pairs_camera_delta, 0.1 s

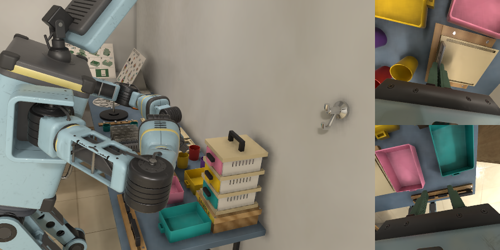R -103 192 1028, -7 92 40, 35 39 -85, 48. L -83 153 1331, -7 91 41, -93 8 -35, 4. Base. Camera 738, 6 -91 -40

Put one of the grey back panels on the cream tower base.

R: position x=+2 y=+0 z=+0 rotation rx=+0.0 ry=+0.0 rz=+0.1 grip=+1 | L: position x=+0 y=+9 z=+3 rotation rx=-0.2 ry=-0.1 rz=+0.1 grip=-4 | base forward=+0 left=+0 turn_left=+0.0
